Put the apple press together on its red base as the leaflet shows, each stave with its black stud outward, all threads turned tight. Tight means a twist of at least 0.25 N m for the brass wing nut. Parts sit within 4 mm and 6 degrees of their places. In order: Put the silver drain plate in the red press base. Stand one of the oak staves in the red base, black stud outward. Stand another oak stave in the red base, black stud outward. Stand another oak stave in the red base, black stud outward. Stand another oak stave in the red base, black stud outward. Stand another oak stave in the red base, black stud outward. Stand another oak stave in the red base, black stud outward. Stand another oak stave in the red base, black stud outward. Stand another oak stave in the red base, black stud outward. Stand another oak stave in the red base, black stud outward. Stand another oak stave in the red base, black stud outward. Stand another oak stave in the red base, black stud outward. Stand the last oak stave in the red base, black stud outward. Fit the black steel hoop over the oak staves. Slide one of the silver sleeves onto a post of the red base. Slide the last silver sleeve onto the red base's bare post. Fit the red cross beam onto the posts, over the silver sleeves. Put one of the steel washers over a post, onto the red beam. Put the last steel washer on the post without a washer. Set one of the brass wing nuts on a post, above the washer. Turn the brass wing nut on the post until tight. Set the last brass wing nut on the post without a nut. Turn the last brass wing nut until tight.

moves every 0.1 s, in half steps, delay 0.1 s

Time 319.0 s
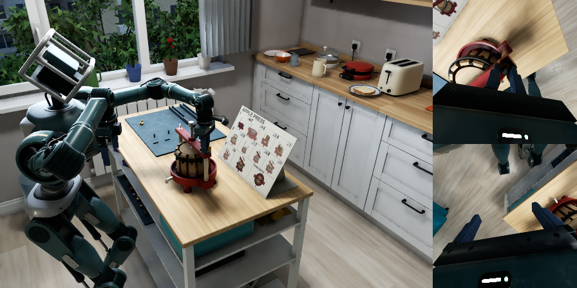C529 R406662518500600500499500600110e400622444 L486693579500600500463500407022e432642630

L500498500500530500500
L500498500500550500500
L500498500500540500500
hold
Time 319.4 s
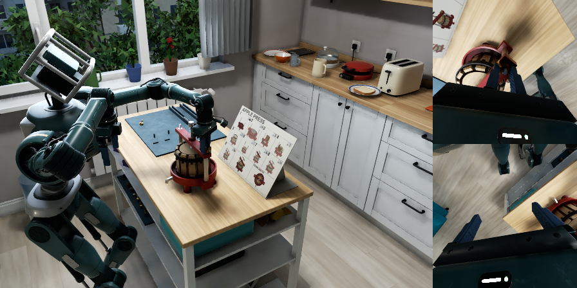C529 R406662518500600500499500600110e400622444 L486693579500600500442500418022e432643630

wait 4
L500496500
hold
hold
L499496498500518500500
L499496498500532500500
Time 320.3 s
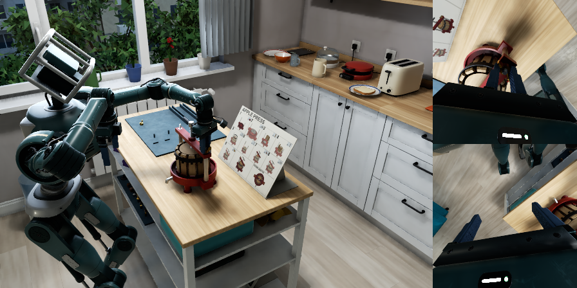C529 R406663518500600500499500600110e400622444 L486693579500600500441500420022e432643630

L500496500500526500500
hold
hold
L500496500500506500514
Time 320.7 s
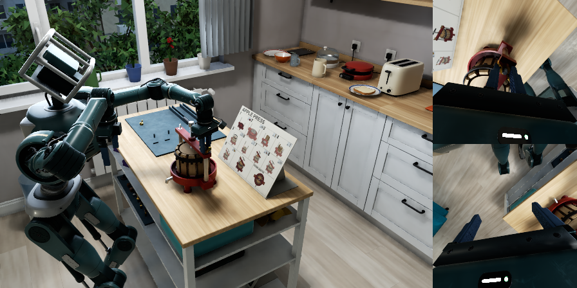C529 R406662518500600500499500600110e400622444 L486693579500600500431500427022e432643630

hold
hold
hold
hold
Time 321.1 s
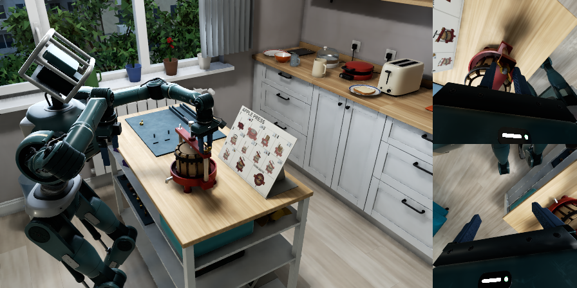C529 R406662518500600500499500600110e400622444 L486692579500600500430500429036e432643629

hold
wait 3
L500502500
hold
L500502500
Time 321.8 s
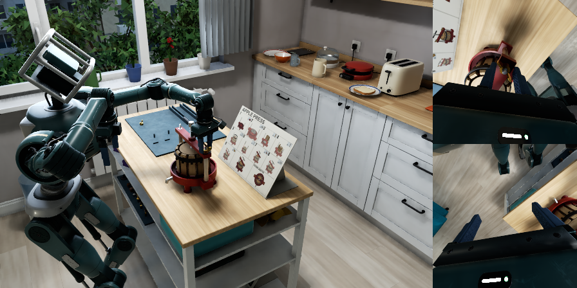C529 R406663518500600500499500600110e400622444 L486693579500600500429500429036e432643629

hold
hold
L500482500
L498460501
L497428503
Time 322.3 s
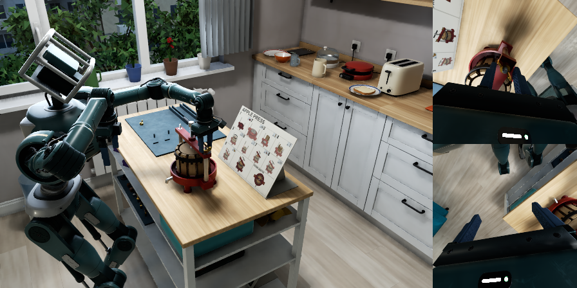C529 R406663518500600500499500600110e400622444 L486689579500600500429500429036e431641629

L496408507
L491396519
L482400532e479446514
L469412552
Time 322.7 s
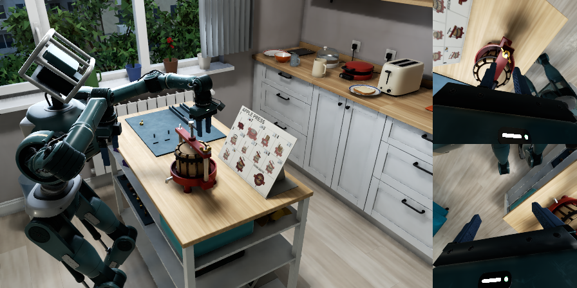C529 R406663518500600500499500600110e400622444 L484669582500600500429500429036e428631630

L457428568e465458562
L450454580500504500500e456468581
L444476588500510500500e452484590
L443498593501514502500e456512593
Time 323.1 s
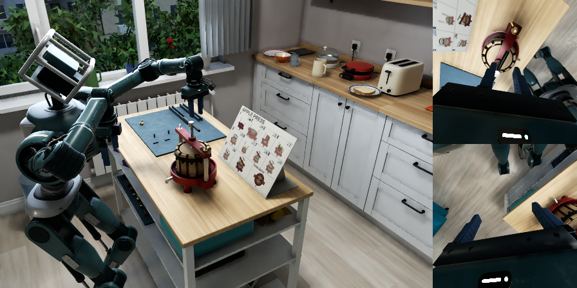C529 R406663518500600500499500600110e400622444 L473658599501600500427500432036e420625646

L443512593501514502500
L443524593501514502500
L443530593500514500500
L444536590500514500500
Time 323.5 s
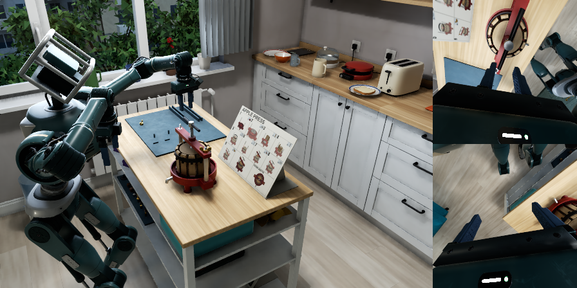C529 R406662518500600500499500600110e400622444 L461662618501600499420500440036e408631666

L446540588501514502500
L447542585501514502500
L447544585501514502500
L445546586501514502500
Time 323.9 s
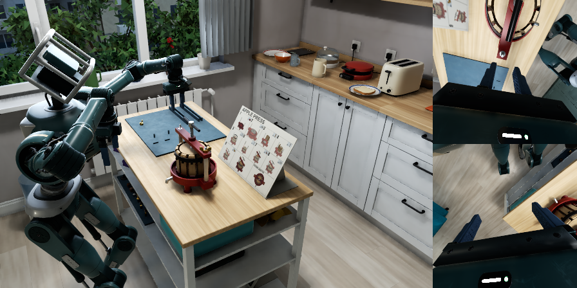C529 R406663518500600500499500600110e400622444 L449671637500600499414500448036e393640680

L447546585502512499500
L447544585502512499500
L447542585501514502500
L447544585501514502500
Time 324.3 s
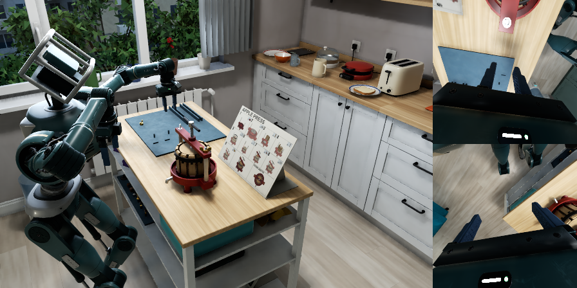C529 R406662518500600500499500600110e400622444 L438680655500600500410500457036e375649688

L447546585501514502500
L447544585500514500500
L448544587500514500500
L447544585500514500500
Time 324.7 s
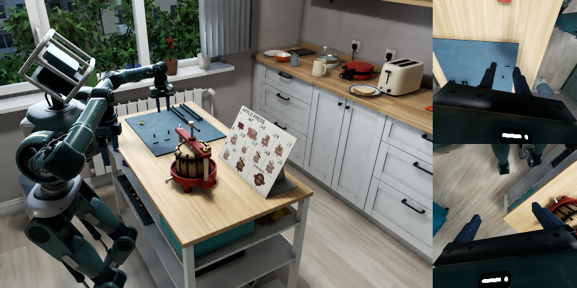C529 R406662518500600500499500600110e400622444 L426690673500600499406500467036e357656691

L447544585502514501500e432530494
L447544585502514501500e435530491
L449544585500514500500e443526489
L449544587500514500500
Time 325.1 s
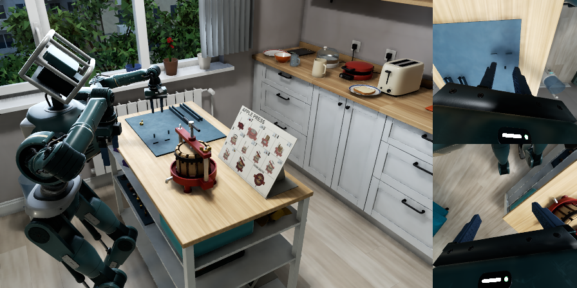C529 R406662518500600500499500600110e400622444 L415699691500600499403500477036e342662689

L448544587500514500500
L447544585502514501500
L447544585502512499500e466510489
L447544585500512500500e475512491
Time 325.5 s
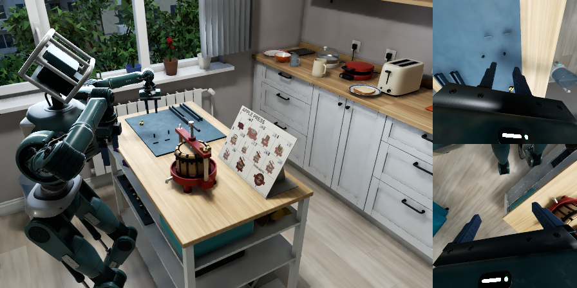C529 R406663518500600500499500600110e400622444 L403709710500600500401500486036e333664686

L447544585500514500500e481508493
L448544587502514499500e488506495
L448544587502514499500
L449544587502514499500
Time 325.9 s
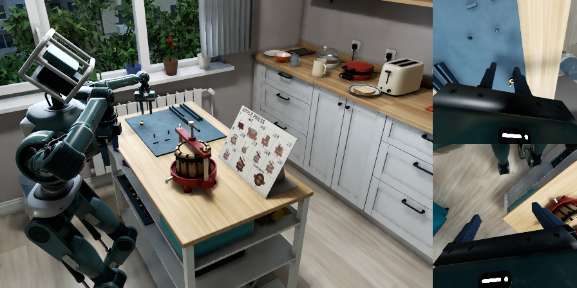C529 R406662518500600500499500600110e400622444 L392719728500600499400500496036e330666685

L449546587501514502500
L451546584501514502500e525502508
L452548580502514499500
L465554562502510499500
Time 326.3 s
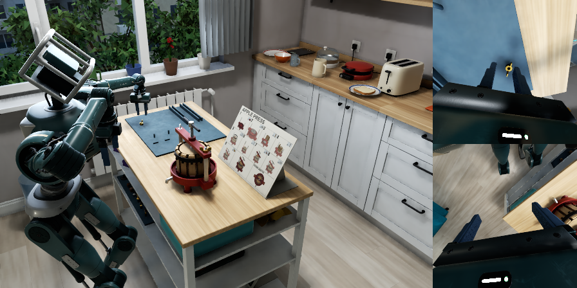C529 R406663518500600500499500600110e400622444 L380729746500600499400500506036e335666687

L480556539
L493544519502502499500
L498530507
L501514502
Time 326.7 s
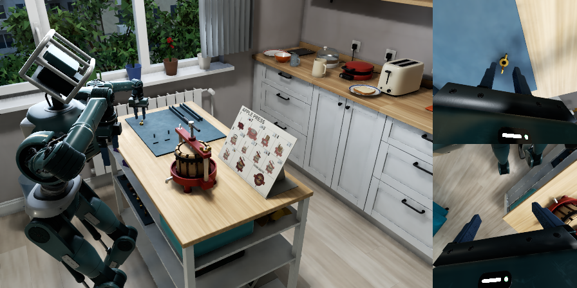C529 R406662518500600500499500600110e400622444 L377738751500600500400500509036e340666688

L502504499
hold
L500500500
L500502500
L502516499
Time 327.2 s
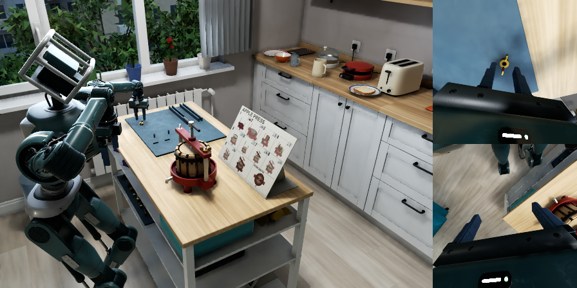C529 R406662518500600500499500600110e400622444 L377739751500600500400500509036e340666688

L502530499e514512504
L500536500498500501500e517514501
L500532500
L500518500
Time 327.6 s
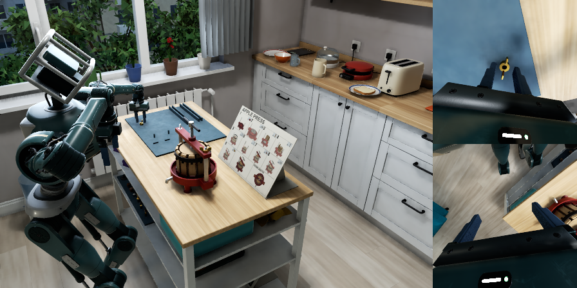C529 R406662518500600500499500600110e400622444 L377745751499600499400500509036e343668689

hold
hold
L500500500500500500464
hold
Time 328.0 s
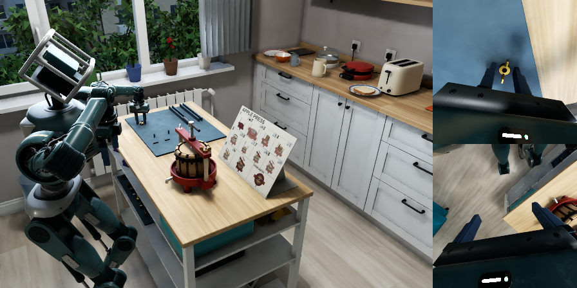C529 R406663518500600500499500600110e400622444 L377747751500600499400500509032e344668689

hold
hold
hold
hold
L502482499
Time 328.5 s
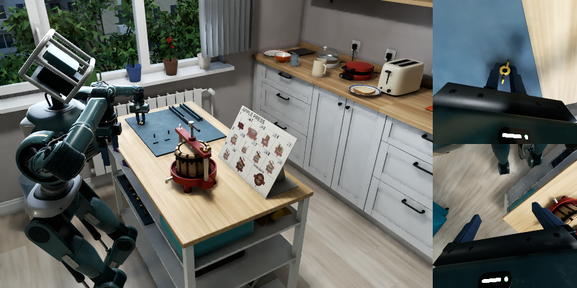C529 R406662518500600500499500600110e400622444 L377747751500600499400500509022e344668689

L504464493
L519446470
L533434447
L545434429
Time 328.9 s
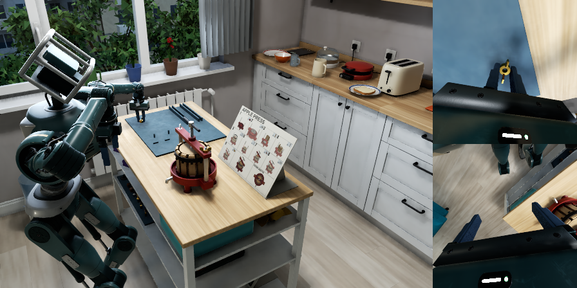C529 R406662518500600500499500600110e400622444 L380738747500600500400500509022e337666687

L550444420500498500500e463500487
L553452415e477504492
L555452414498498501500e488502495
L554454412498498501500
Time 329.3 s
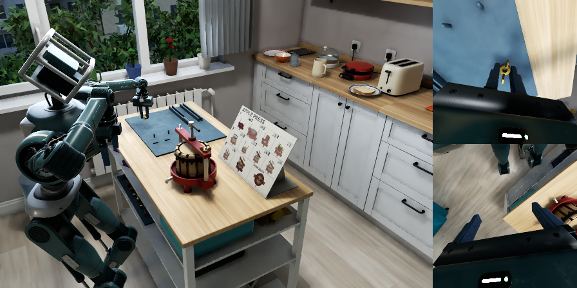C529 R406662518500600500499500600110e400622444 L391726730500600501400500508022e331665686

L554454412
L552454413498498501500
L555454414498496501500e523498508
L555454414
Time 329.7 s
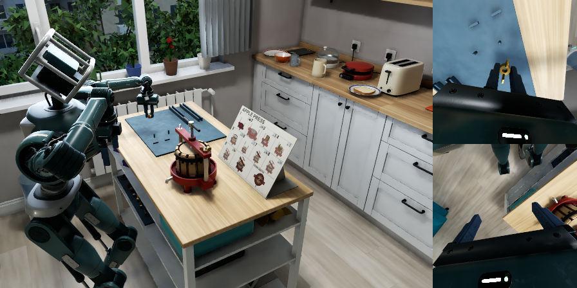C529 R406663518500600500499500600110e400622444 L402716712499600500400499506022e333664687

L555454414498498499500
L553454415
L555454414498498501500
L555452414
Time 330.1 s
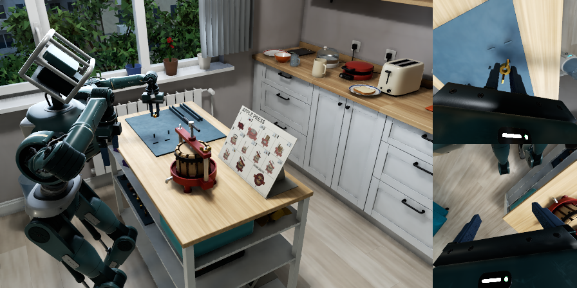C529 R406662518500600500499500600110e400622444 L414706694500600500400500504022e342661689

L553454415498498501500
L553454415
L554454417500498500500
L555452416500498500500
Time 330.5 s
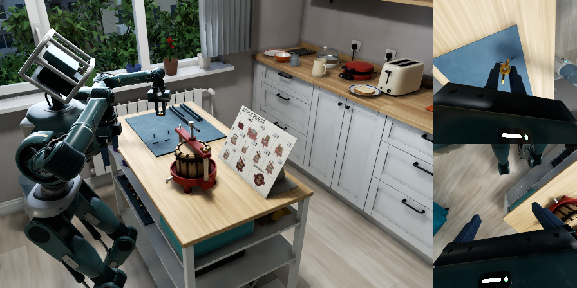C529 R406662518500600500499500600110e400622444 L426696676499600499400499503022e357656691

L554454417
L553452415499498498500e581462486
L553454415499496498500e582458481
L555452416
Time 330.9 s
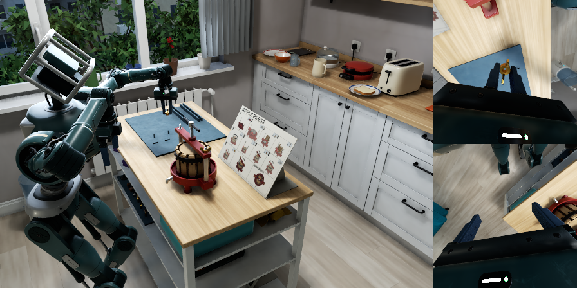C529 R406663518500600500499500600110e400622444 L438686658500600500400500501022e375649688

L554456417498498501500
L552460419
L547470424
L536498444
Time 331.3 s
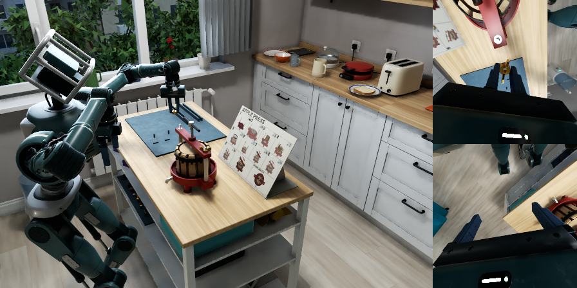C529 R406662518500600500499500600110e400622444 L449677640499600499400499500022e392641680

L521526465
L510534485500498500500
L503528495
L500516500
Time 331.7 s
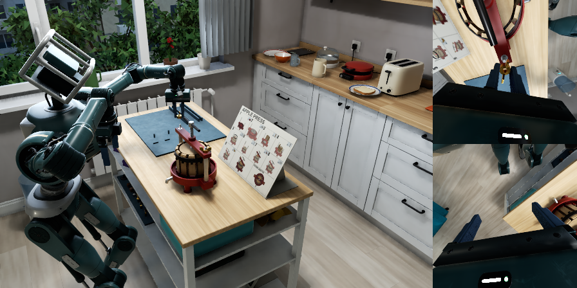C529 R406662518500600500499500600110e400622444 L454681634499600499400499499022e396642678

hold
hold
hold
L500508500
L500516500
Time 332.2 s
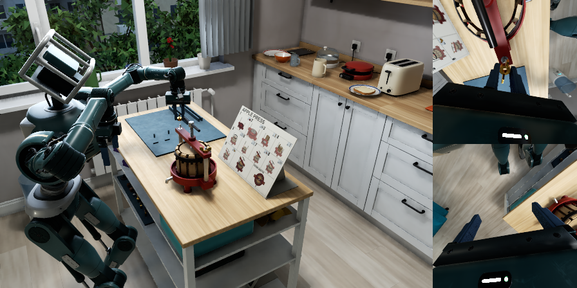C529 R406662518500600500499500600110e400622444 L454682634500600499400500499022e396642679

L500522500
L502522499
L500520500
L500518500498502501500
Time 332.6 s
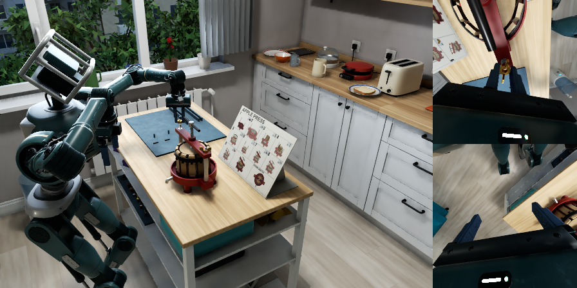C529 R406662518500600500499500600110e400622444 L454687634500600500400500499022e396644679

L500518500
L500518500
L500516500
L500514500
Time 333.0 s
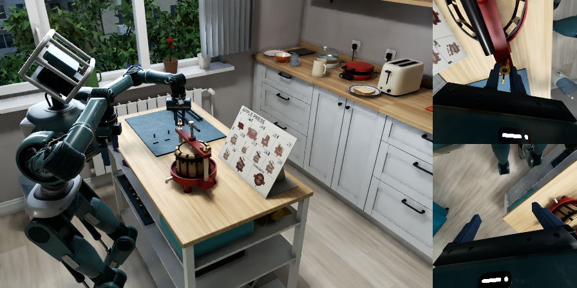C529 R406662518500600500499500600110e400622444 L454691634499600499400499500022e395645680

hold
hold
hold
L499502498500500500524
hold
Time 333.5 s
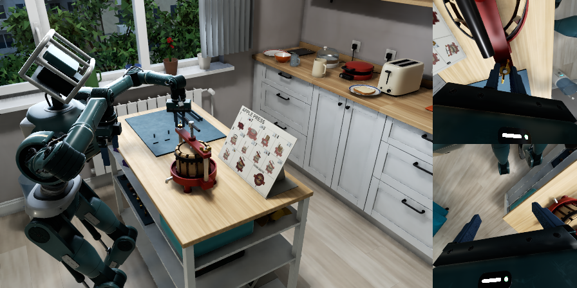C529 R406662518500600500499500600110e400622444 L454692634499600499400499500022e395646680

hold
hold
hold
hold
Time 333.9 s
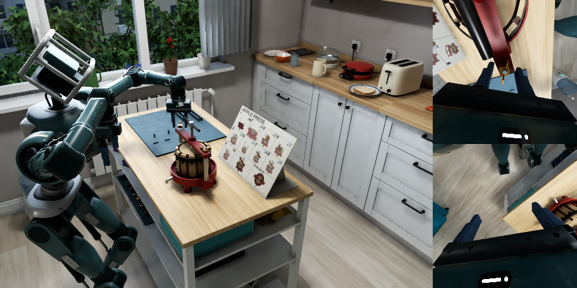C529 R406662518500600500499500600110e400622444 L454692634499600499400499500046e395646680

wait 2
L501488502
L499480502502500499500
L496484501
L491496496
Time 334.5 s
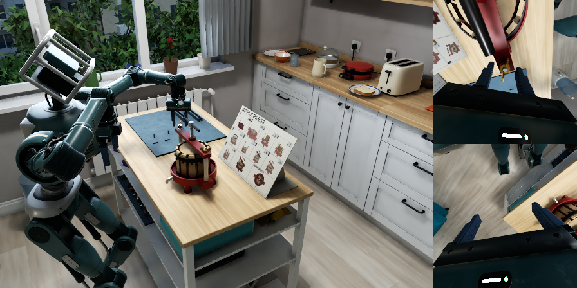C529 R406662518500600500499500600110e400622444 L453689634500600500400500500046e395645680

L485500483e498494501
L479500470e501490498
L469500471
L458502485
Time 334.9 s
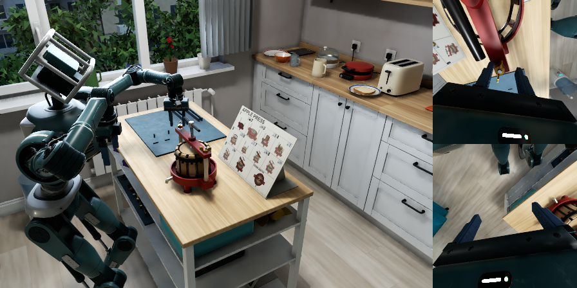C529 R406663518500600500499500600110e400622444 L450689630500600500400500500046e395644680

L458500506
L458500522
L475500536
L494500545
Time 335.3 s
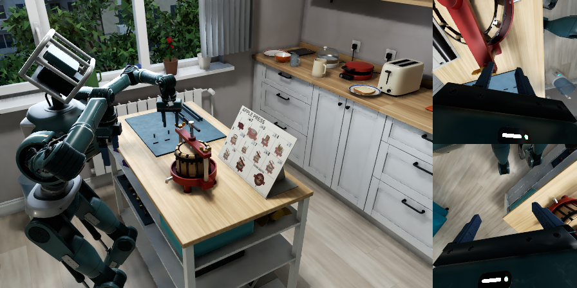C529 R406662518500600500499500600110e400622444 L442689631500600499400500500046e388646683

L514500544
L531502535
L542502517
L546502495
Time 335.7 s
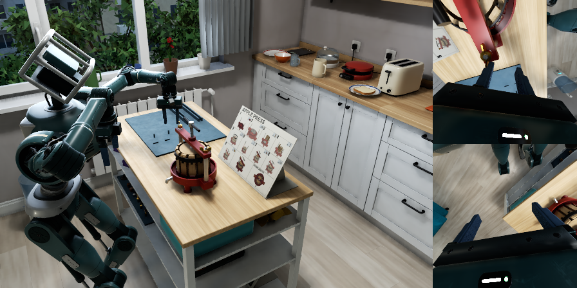C529 R406662518500600500499500600110e400622444 L445690639499600499400499500045e388646684

L539500477
L527500463
L507500457
L488500456e510490493
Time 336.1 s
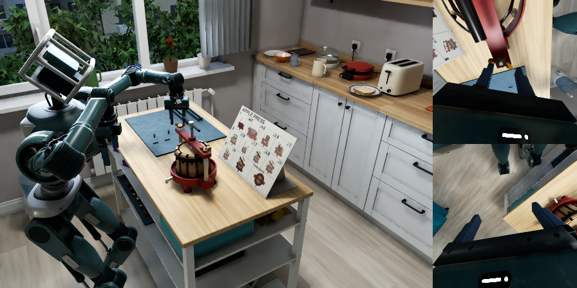C529 R406662518500600500499500600110e400622444 L452690634499600500400499499046e395645680

L469500465e496492501
L458500483e484500509
L455500504e469504517
L458500522
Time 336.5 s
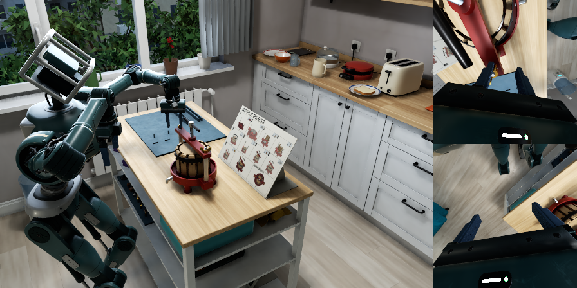C529 R406663518500600500499500600110e400622444 L446690629500600500400500500047e392644681

L475500538
L492502546
L514502544
L531502535
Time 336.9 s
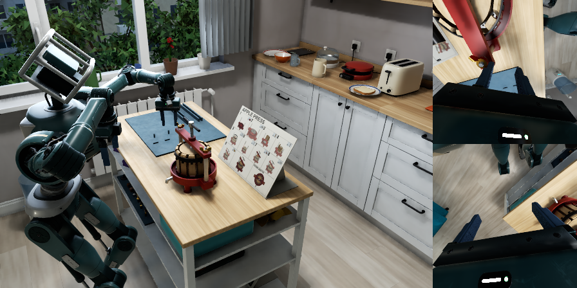C529 R406662518500600500499500600110e400622444 L442690636500600499400500500046e386646684

L542500515
L545500496
L541500476
L529500463
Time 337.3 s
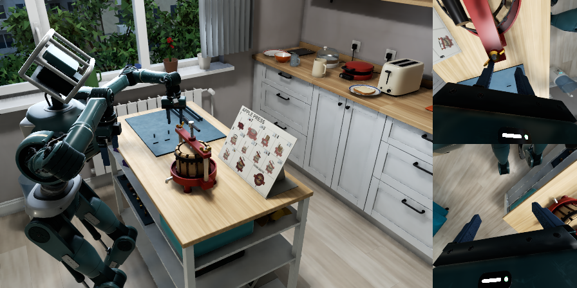C529 R406662518500600500499500600110e400622444 L450690638499600500400499500045e392645682

L507500457
L486500456
L468500467
L458500483
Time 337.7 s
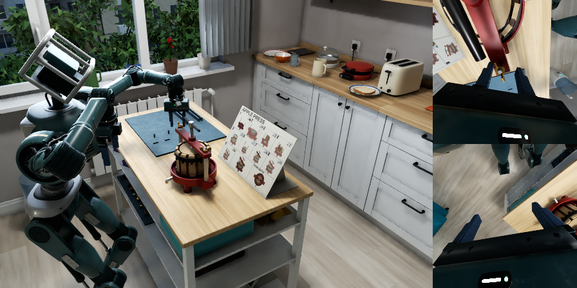C529 R406662518500600500499500600110e400622444 L450690630500600500400500500046e395645680

L455500504
L458500522
L473500539
L494500545
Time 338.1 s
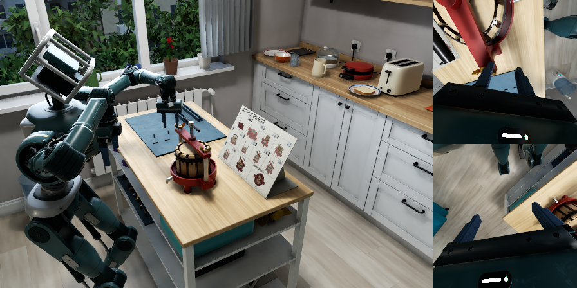C529 R406662518500600500499500600110e400622444 L442690631500600500400500500046e388646684

L514502544
L531502535
L542500515e520490490
L546500495e534484482
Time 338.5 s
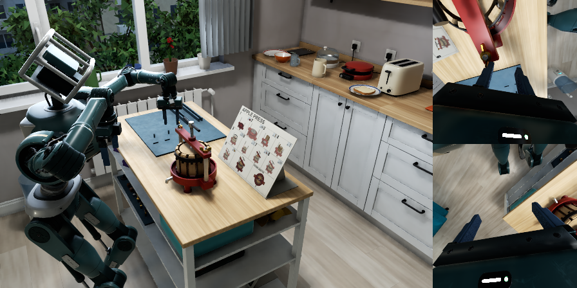C529 R406662518500600500499500600110e400622444 L445690639499600499400499500045e388647684

L539500477
L527500463
L507500457
L487502454
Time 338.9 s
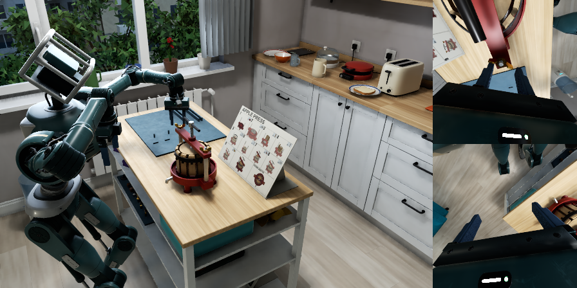C529 R406662518500600500499500600110e400622444 L452690634499600500400499499046e395644680

L468502465
L458500483
L456500506
L458500522
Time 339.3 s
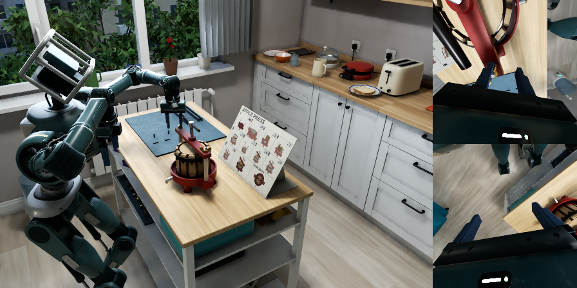C529 R406663518500600500499500600110e400622444 L446691629500600500400500500047e392645681

L473500537
L493500543
L514500544
L531502535
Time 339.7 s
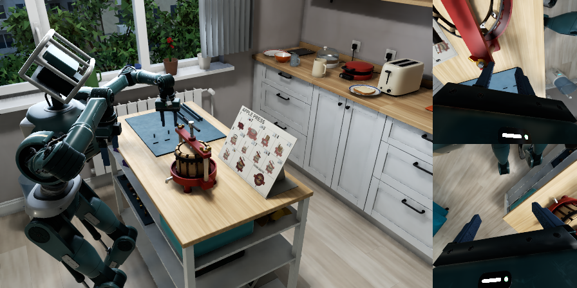C529 R406662518500600500499500600110e400622444 L442691636500600499400500500046e386647684

L542502517
L545502496
L537500477e534486482
L526502466e529484484
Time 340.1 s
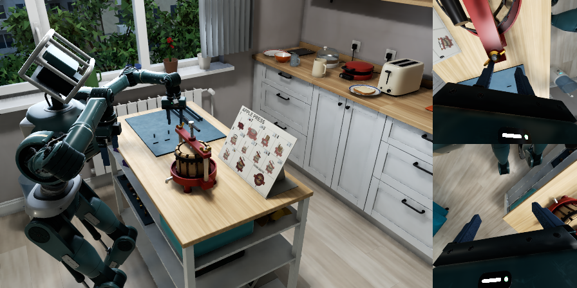C529 R406662518500600500499500600110e400622444 L449691638499600500400499500045e391646682

L517506472
L515510486499500498495
L510510497
L504508501
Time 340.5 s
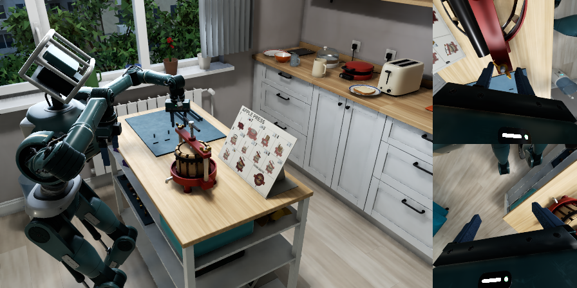C529 R406663518500600500499500600110e400622444 L453692634500600500400500499040e395645680

hold
hold
L502500499500500500460
hold
